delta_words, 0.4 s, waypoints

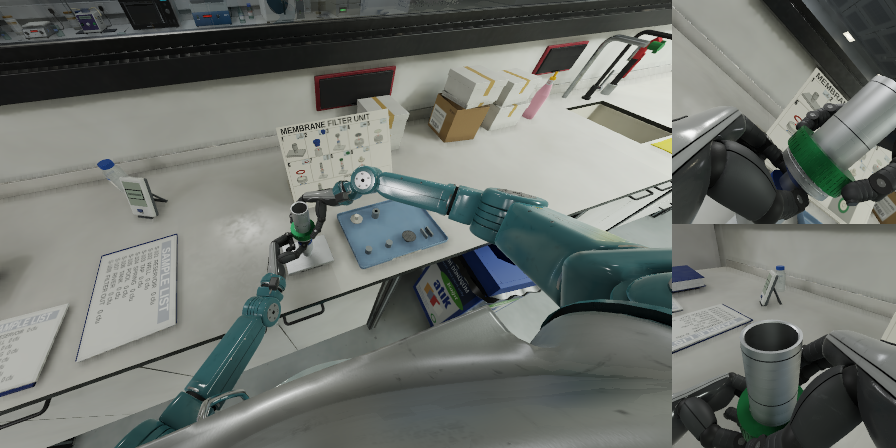R -92 497 386, -43 77 -47, -74 0 67, 62, tips 16 6 124, 22 82 125, 5 82 125. L -98 540 377, 76 2 65, 65 1 -76, 10, tips 16 -29 124, 16 -64 126, 7 -44 65. Base. Camera 652, 0 78 62, 100 0 0

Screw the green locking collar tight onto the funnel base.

R right 1 down 2 near 3 cw 23 close 15t499514500i499492499m500496500 L right 0 tipaway 0 close 10t502495499i501508498m500500499 B500500500
